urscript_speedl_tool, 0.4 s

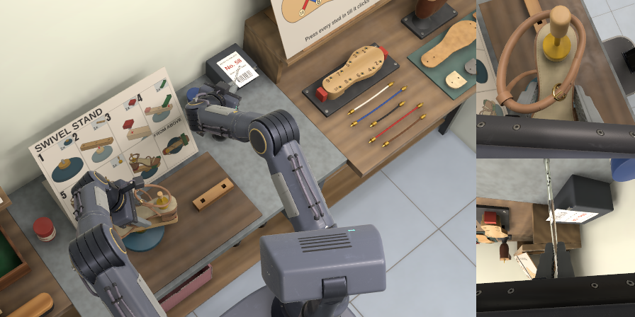R 48 1624 1112, 38 53 76, -89 0 45, 4. L -181 1664 735, 49 87 12, 23 0 -97, 51. Base. Camera 2590, 4 88 48, 100 -4 0

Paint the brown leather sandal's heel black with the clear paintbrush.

speedl(in_tool([0.097, 0.001, 0.011, -0.01, -0.03, 0.01]), a=5) # right
rq_move(255) # right
speedl(in_tool([0.000, 0.000, 0.000, 0.00, 0.00, 0.00]), a=5) # left
rq_move(180) # left
set_base([0.000, 0.000, 0.000])
